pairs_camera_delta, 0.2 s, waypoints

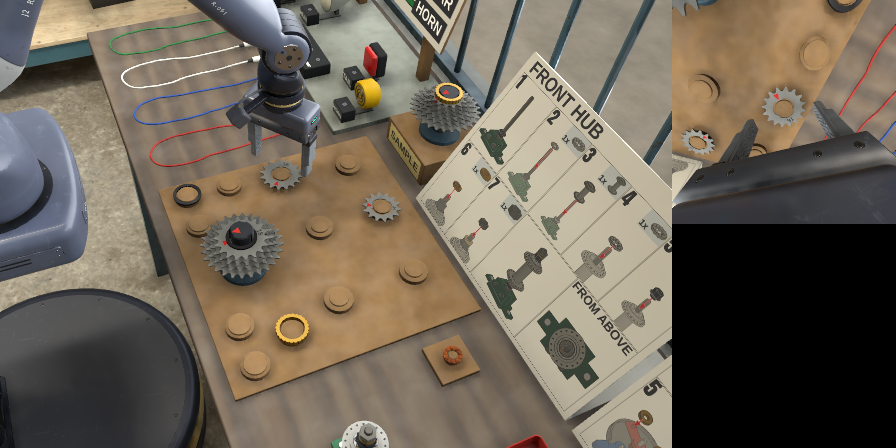R -89 -109 1091, -7 63 77, -89 -39 25, 83. Base. Camera 828, 7 -63 -77

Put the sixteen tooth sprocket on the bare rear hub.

position x=+0 y=+3 z=+5 rotation rx=+0.2 ry=+0.1 rz=-0.1 | base forward=+0 left=+0 turn_left=+0.0
